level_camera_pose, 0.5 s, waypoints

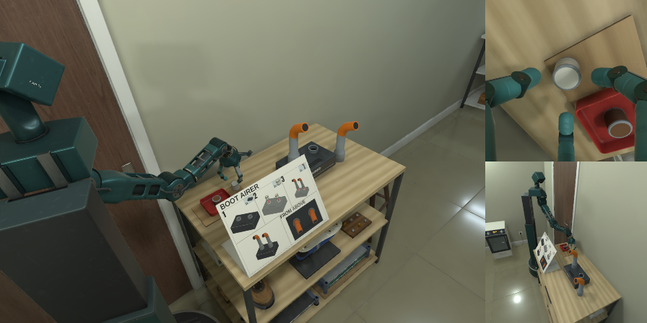R -146 921 1077, 3 100 4, -40 5 -91, 61, tips 0 -39 152, 33 19 152, -34 19 152. Base. Camera 1009, -7 61 79, 99 11 0
R463730519503600504460505409061t500500500i500500500m500500500 B500500500

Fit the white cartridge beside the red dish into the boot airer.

R463735519503600504460505408043t500506499i494497499m506496499
